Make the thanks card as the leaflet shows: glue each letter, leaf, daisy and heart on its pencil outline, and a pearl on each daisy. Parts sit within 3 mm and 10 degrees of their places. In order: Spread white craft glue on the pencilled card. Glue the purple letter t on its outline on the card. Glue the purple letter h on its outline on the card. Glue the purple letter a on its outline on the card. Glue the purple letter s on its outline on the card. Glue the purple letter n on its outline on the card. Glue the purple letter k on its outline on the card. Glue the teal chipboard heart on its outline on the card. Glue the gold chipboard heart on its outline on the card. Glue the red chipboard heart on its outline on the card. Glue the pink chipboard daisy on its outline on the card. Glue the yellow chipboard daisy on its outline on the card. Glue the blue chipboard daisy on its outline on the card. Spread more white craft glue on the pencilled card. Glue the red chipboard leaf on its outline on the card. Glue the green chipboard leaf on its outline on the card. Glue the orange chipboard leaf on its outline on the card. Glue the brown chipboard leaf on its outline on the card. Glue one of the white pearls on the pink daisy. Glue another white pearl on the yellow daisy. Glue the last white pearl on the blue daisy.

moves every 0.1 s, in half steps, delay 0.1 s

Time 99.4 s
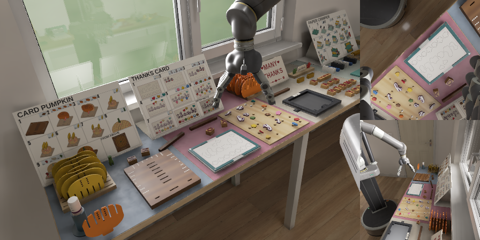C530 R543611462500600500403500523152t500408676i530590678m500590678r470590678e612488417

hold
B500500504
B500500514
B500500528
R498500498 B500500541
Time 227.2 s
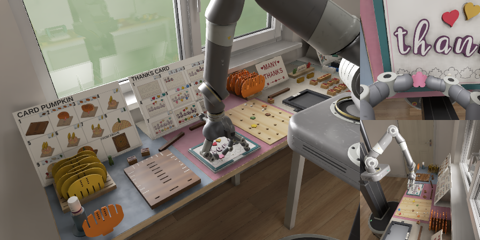C530 R522669460506600503586494551018t500477658i530604671m500518660r470604671e535510422

R500498502500500500500
hold
R500500500
Ri500501500m500496499r500501500
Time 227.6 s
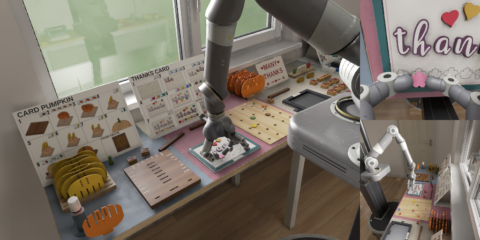C530 R522669460506600503586494551018t500477658i530604671m500518660r470604671e535510422

R500508500t500502499i500503499m500497499r500502499
R500514500500502502500i500504498r500504498
R500514500i500504497r500504497
R502512500i500505497m500498499r500505497
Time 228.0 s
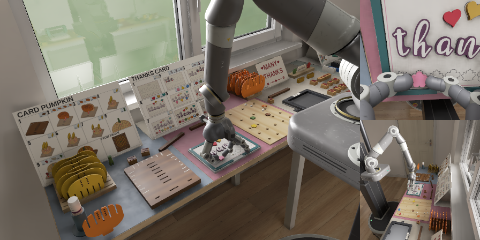C530 R522671460505600503586494550018t500477658i530607670m500518660r470607670e534511423

Rt500501499i500505497r500505497
Ri500504497r500504497
Ri500503498r500503498
hold
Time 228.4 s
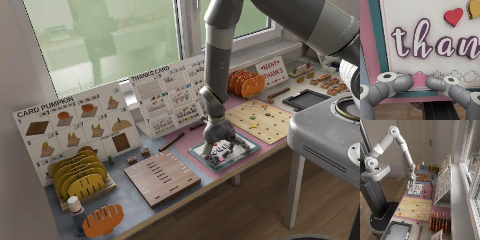C530 R522672460505600503586494550018t500477658i530612667m500519660r470612666e534512424

hold
Ri500499501m500499500r500499501
Rt500499500i500498501m500501500r500498501
Rt500498500m500503500
Rt500497500
Rt500498500
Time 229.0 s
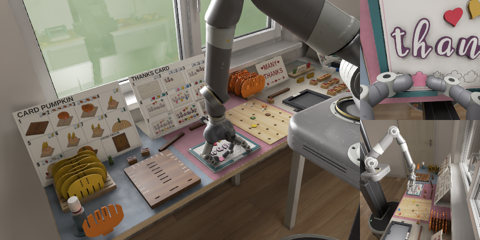C530 R522672460505600503586494550019t500477658i530612666m500519660r470613666e534512424

R500498500
R500484500t500499500
R502466504500496500500t500498500i500501499m500503500r500501499
R518450514500484500500i500506495r500507495
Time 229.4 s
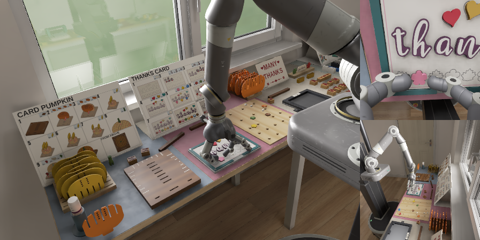C530 R522671460505600503586494550023t500475657i530612666m500521660r470612666e535511424

R536444528500468500500i500509493r500509494
R557460539500450500500i500509494r500508494
R576482545500438500500i500506496r500506495
R581494548498434500500i500504497
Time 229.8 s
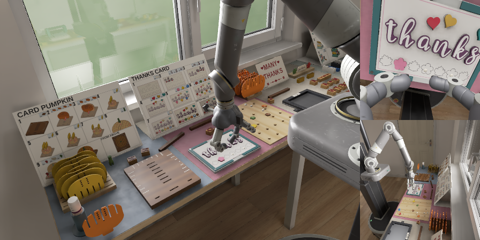C530 R529661466504600504572494569027t500474657i530620660m500524660r470622660e545501427

R575496553498436500500r500505496
R570498558500436500500
R563500567500436498500i500501499
R555500580500436498500i500502498
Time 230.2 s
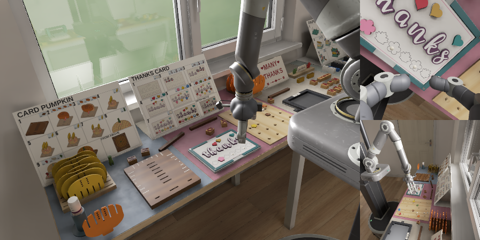C530 R548660479501600505522495597028t500473657i530623659m500524660r470624658e559497444

R548500593498436500500
R546500605498434500500
R542502608500434500500
R537506598500440500500
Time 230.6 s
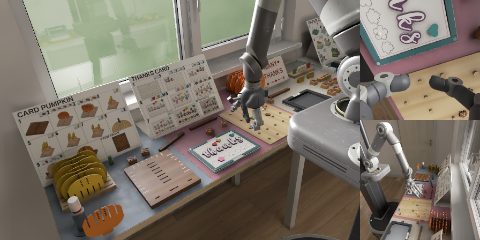C530 R557660497499600504478496597028t500473657i530623659m500524660r470625657e574499460

R532514579500452500500
R522526550500468500500
R513526525500484500500
R505514509502494500500
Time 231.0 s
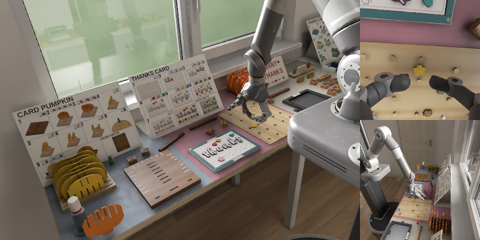C530 R565664515498600502443497582028t500473657i530623659m500524660r470625657e585506472

hold
hold
hold
R500512498
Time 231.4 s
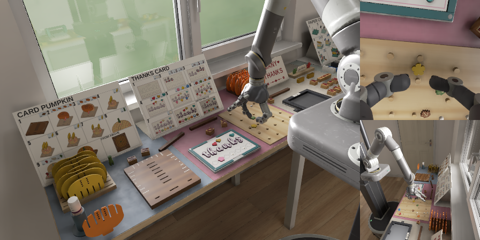C530 R565665516498600503441496581028t500473657i530623659m500524660r470625657e585507474

R498524498
R498532498
R500532500
R502526500
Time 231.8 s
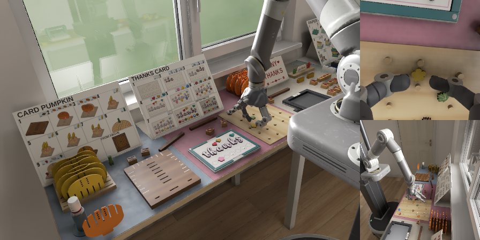C530 R565671515498600503442496581028t500473657i530623659m500524660r470625657e584510476

R500518500
hold
R500502500
R500500500
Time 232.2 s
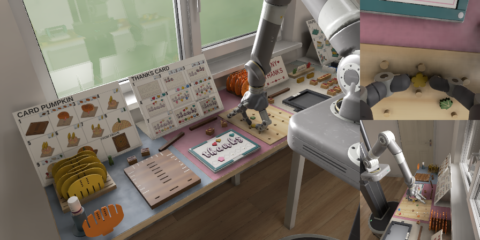C530 R565674515498600503442496581028t500473657i530623659m500524660r470625657e583514479

Rt500505501i500502498m500495500
hold
Rm500495500
Rt500504500m500495500
Rt500498500m500499500
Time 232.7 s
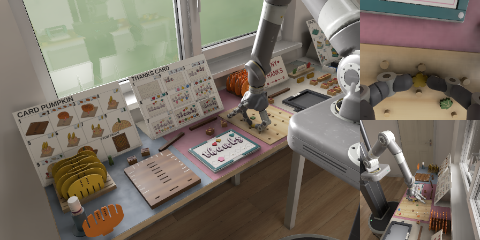C530 R565674515498600503442496581021t500477658i530622659m500521660r470625657e583513479

Rt500500499i500502498m500497498r500498501
Rt500501498i500497502m500495497r500494505
Ri500494505r500493506
Rt500503499i500493505r500492506
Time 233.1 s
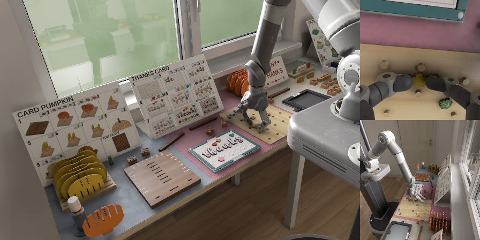C530 R565674515498600504442496581018t500477658i530618662m500518660r470621660e583513479

Ri500496503r500492506
Ri500498501r500492506
Ri500499500m500495499r500492505
Rr500492505
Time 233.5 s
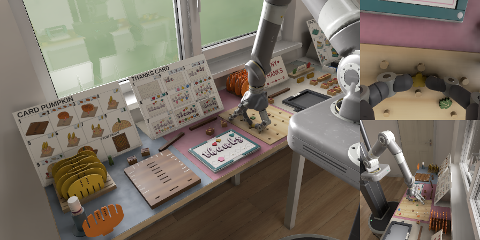C530 R565674515497600504442495581018t500477658i530611668m500518660r470612667e583513478

R500492500r500493505
R502480498m500496498r500492504
R500458498500498500500i500504497r500495503
R497432494500496500500r500499500
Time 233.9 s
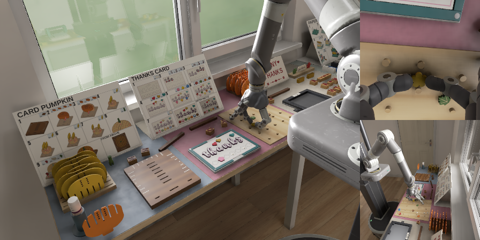C530 R565671515497600504441495581018t500477658i530606671m500518661r470603672e584512477

R493414479498492500500i500507495r500501499
R486406455498484500500r500501499
R481416428500474500500
R478436404500468500500
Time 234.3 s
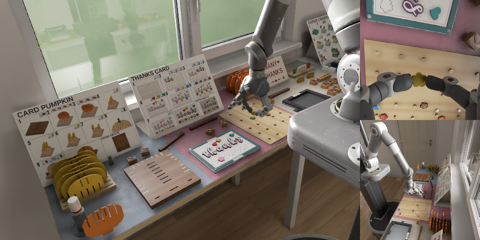C530 R563652508496600504434495575018t500477658i530608670m500518660r470603672e588498465

R470460389498462500500
R459480384498456500500r500501500
R444498392498450498500
R422512409498448500500
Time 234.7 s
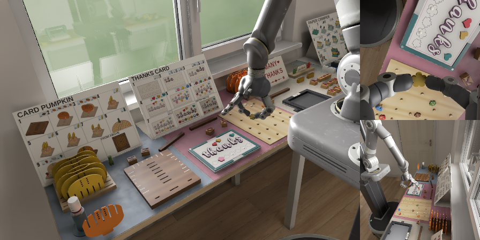C530 R555644484495600503414494551018t500477658i530608670m500518660r470604671e589488449

R412532431498450500500
R418562446498454500500
R436582460498466502500
R462586475500480502500
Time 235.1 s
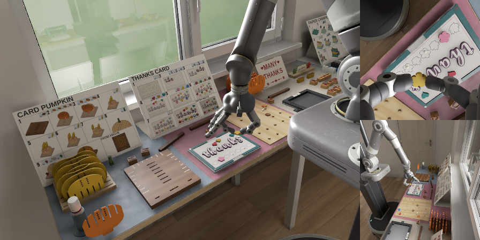C530 R537654470495600500402495517018t500477658i530608670m500518660r470604672e576492450

R484576486500490502500
R497558494
R500534500
R502514500
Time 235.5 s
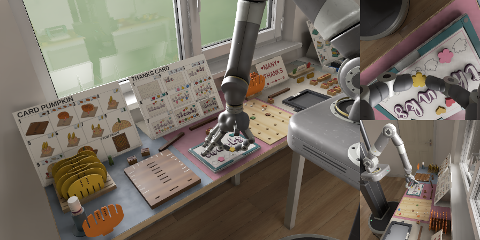C530 R533669467494600500401495510018t500477658i530608670m500518660r470604672e561504456

hold
hold
hold
R500506502502500500500t500502499i500506496m500497498r500502499
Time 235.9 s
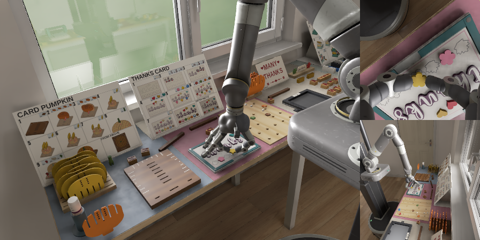C530 R533670467494600500401494510018t500477658i530608670m500518660r470604672e560505457

R500512502502498500500i500507495r500503498
R500514500t500501499i500507495r500505497
R500510500i500506496m500498499r500505497
Ri500505496r500505497
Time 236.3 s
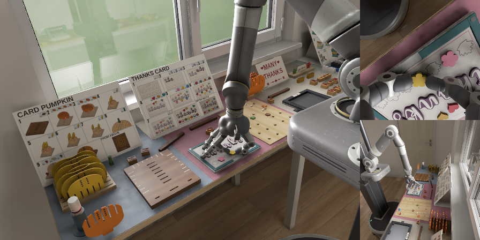C530 R533672467494600501401494509018t500477658i530613667m500518660r470607670e558507457

R500502500t500501500r500504497
Ri500504497r500504497
hold
Ri500503498m500499500
Rt500501500i500499500r500499501
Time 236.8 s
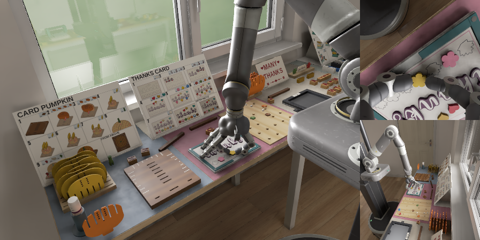C530 R533672467494600501401494510018t500477658i530617664m500518660r470613666e557507457

Rt500499500i500497502m500501500
Rt500497500m500502500
hold
Rt500498500m500502500
R502498500r500499500
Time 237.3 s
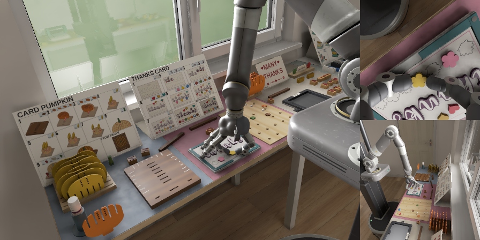C530 R533672467494600501401494510020t500476657i530615665m500519660r470612667e557507457

R502484500
R502466502t500498500i500501499m500503500r500503498
R520452512498504502500t500499500i500506495m500503500r500509494
R542450525499510504500i500508494m500503500r500510493
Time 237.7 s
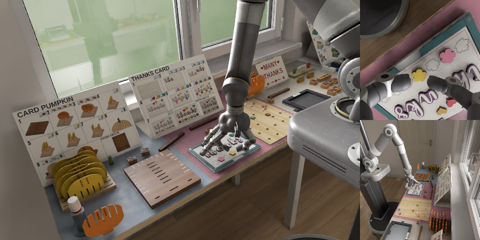C530 R534667467494600501401494510024t500474657i530615665m500522660r470613666e560504456

R568462540497516504500i500508494r500508493e583470520
R585480550495518507500r500505496e589482533
R594492555495520507500i500502498r500503497e594494542
R596498558495522507500r500505496e598500542
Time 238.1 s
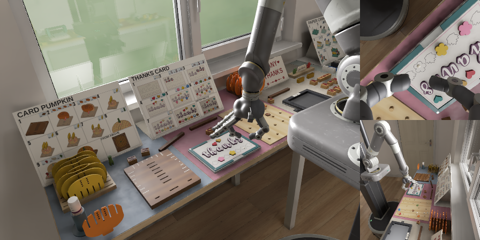C530 R550660476489599500403490522027t500473657i530623658m500524660r470620661e578497459

R596500554495522507500i500502498e597504536
R596500554497520508500i500503497e596506528
R596500556497520508500e593506520
R598502556497522506500i500504496
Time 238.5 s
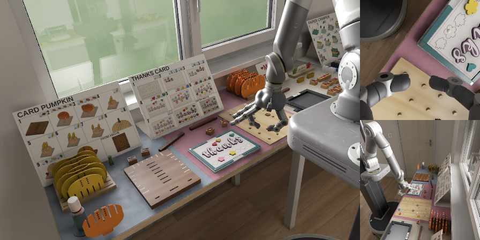C530 R571660489483599499409485538027t500473657i530622660m500524660r470625657e600497467

R600502558499522508500
R602500559499522508500
R600500558499522508500
R589502551499520508500
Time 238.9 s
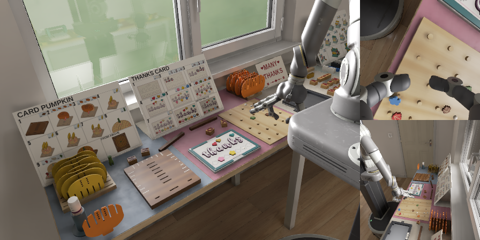C530 R593660502477597501417480553027t500473657i530622659m500524660r470625657e622500469

R576508543499516506500
R554516531499512504500
R533520518500508502500
R513512506
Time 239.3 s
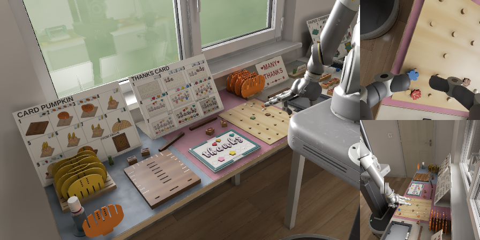C530 R608663510473596502425477562027t500473657i530622659m500524660r470625657e637505469

R502502502
hold
hold
R500510500498500498500
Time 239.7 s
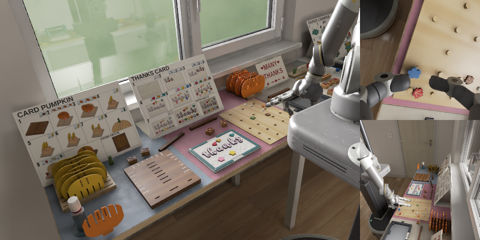C530 R609664510473596503425477562027t500473657i530622659m500524660r470625657e639507470

R500524500498502496500
R500532500
R500534500500500498500
R502528500
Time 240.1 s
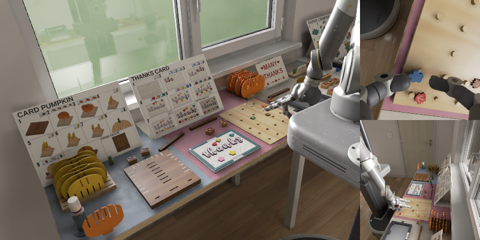C530 R609669510474597502426479563027t500473657i530622659m500524660r470625657e638510473

R500518500
R500508498
hold
R500500500
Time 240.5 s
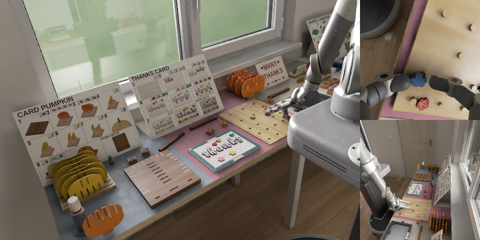C530 R609673510475597502425479563027t500473657i530622659m500524660r470625657e638513476

Rt500504501i500503497m500496500
Rt500505501m500495500
Rm500495500
Rt500504500i500503497m500495500
Rt500499500m500498500
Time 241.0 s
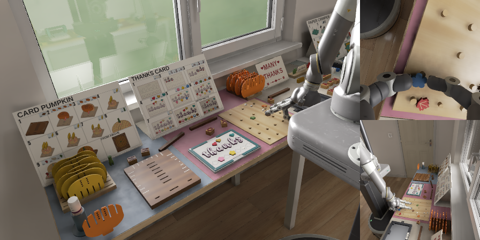C530 R609673510475597502425479563021t500476658i530621660m500521660r470625657e638513476

Rt500500498i500503498m500497498r500498502
Rt500502497i500499501m500496497r500494505
Rt500502498i500495504r500493506
Rt500504499i500492506m500496499r500492506
